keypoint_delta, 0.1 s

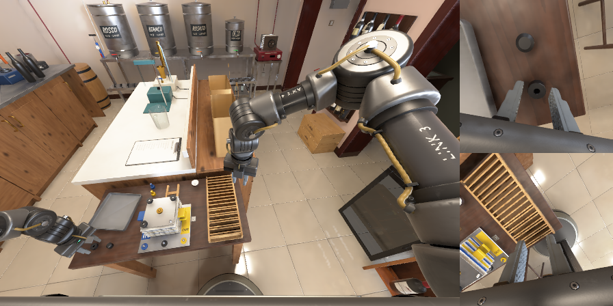R 37 495 334, 0 100 0, 97 0 -26, 30. L -607 771 178, 0 100 -1, -38 0 -93, 38. Base. Head 0 46. Camera 1617, 0 72 70, 100 0 0

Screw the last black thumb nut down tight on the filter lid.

R500500500 L500510499500501500500501500 B500500500 E500500
